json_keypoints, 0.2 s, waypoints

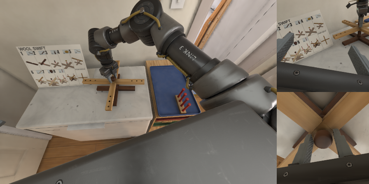R 589 4 979, 0 -1 -100, 60 -80 1, 41. L 410 480 1144, 77 -63 -8, -61 -68 -41, 110. Base. Head -19 57. Camera 117 -22 1485, 52 -18 -84, -32 -95 0
{"right": {"points": [588.1, 4.9, 1099.1, 570.5, 28.6, 978.9, 606.8, -20.1, 979.3]}, "left": {"points": [318.0, 556.1, 1153.9, 371.0, 435.6, 1117.9, 449.7, 524.5, 1170.7]}, "base": [0.0, 0.0, 0.000], "head": [-0.327, 0.994]}

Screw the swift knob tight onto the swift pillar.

{"right": {"points": [587.9, 4.6, 1098.8, 560.9, 16.6, 978.6, 616.5, -8.0, 979.0]}, "left": {"points": [317.8, 556.0, 1153.8, 370.8, 435.5, 1117.7, 449.6, 524.4, 1170.6]}, "head": [-0.324, 0.993]}
